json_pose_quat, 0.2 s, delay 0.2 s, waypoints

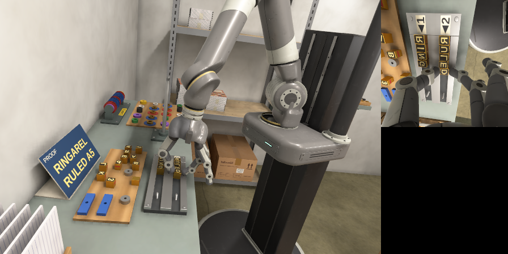R 466 57 48, 10 -3 -99, -92 37 -10, 20, tips 0 -23 175, 30 96 176, 0 20 178, -30 96 176. Base. Camera 726 636 463, -40 -83 -39, -91 38 13
{"arm": {"position": [0.466, 0.057, 0.048], "rotation": [0.030, -0.561, 0.826, -0.040], "gripper": 0.020, "thumb": [0.000, -0.023, 0.175], "index": [0.030, 0.096, 0.176], "middle": [0.000, 0.020, 0.178], "ring": [-0.030, 0.096, 0.176]}, "base": [0.000, 0.000, 0.000]}

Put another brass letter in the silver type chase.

{"arm": {"position": [0.466, 0.056, 0.058], "rotation": [0.028, -0.567, 0.822, -0.038], "gripper": 0.022, "thumb": [0.000, -0.024, 0.175], "index": [0.030, 0.095, 0.176], "middle": [0.000, 0.021, 0.177]}}
